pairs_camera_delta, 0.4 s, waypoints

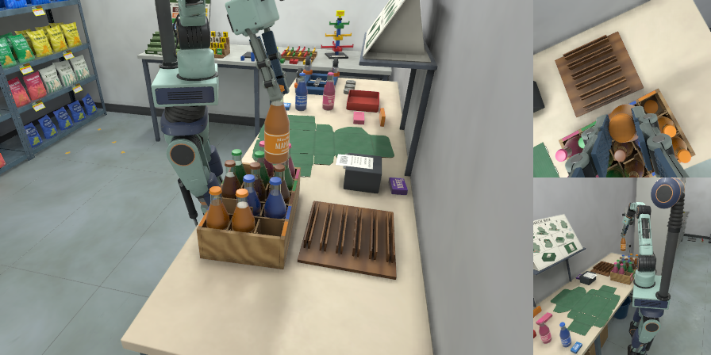R 22 -188 781, 31 87 38, -40 49 -78, 26. Base. Camera 655, 0 -86 -52

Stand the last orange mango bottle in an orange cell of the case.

position x=-28 y=+51 z=-50 rotation rx=-1.1 ry=+0.7 rz=+0.5 grip=-12 | base forward=+0 left=+0 turn_left=+0.0
